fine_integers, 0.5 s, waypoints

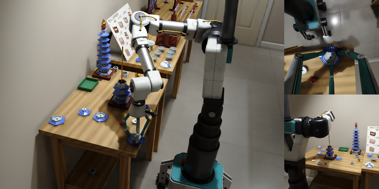R 336 203 23, 1 -1 -100, 65 76 0, 51, tips 0 -32 199, 27 15 199, -28 16 199. Base. Camera 96 1237 979, 18 -81 -55, -97 -25 6
33577,20320,2346,10829,29389,-117,5079,0,-3160,19899,2698,1549,19943,-2822,1646,19949,0,0,0

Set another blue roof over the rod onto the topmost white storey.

33520,20375,2371,10694,29411,7,2955,0,-2215,19776,1468,831,19701,-1806,1034,19768,2,38,2
